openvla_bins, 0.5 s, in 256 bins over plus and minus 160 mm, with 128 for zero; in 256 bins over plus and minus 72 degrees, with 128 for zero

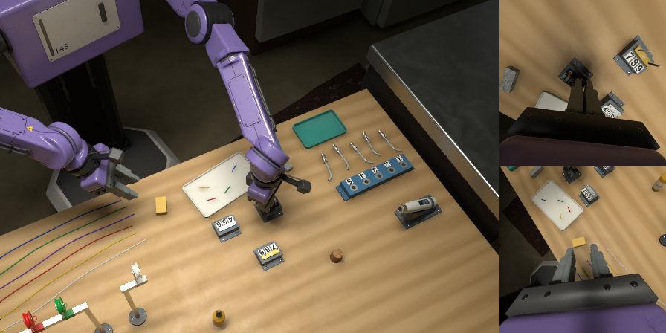R -269 47 1193, 53 42 73, 4 85 -52, 30. L 39 92 1286, 1 54 84, -50 73 -47, 7. Camera 1199, 5 -52 -86

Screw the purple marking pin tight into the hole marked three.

128 128 128 128 128 128 83 128 128 128 123 178 210 1
